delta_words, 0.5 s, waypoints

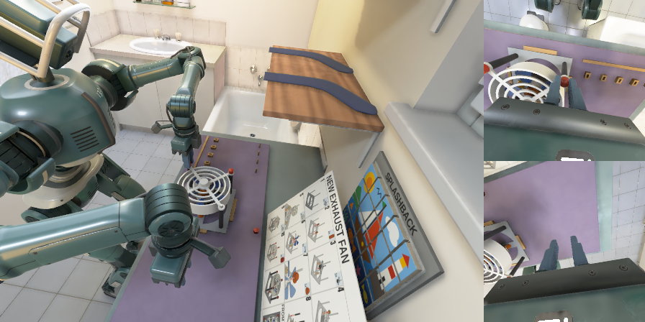R -85 491 203, 0 100 0, -17 0 -99, 25. L -141 533 580, 1 100 -1, 21 1 98, 16. Base. Camera 675, 5 66 75, 100 -7 0

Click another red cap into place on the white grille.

R right 2 down 1 tipaway 0 L down 9 tipaway 1 tipleft 1 close 16 B500500500
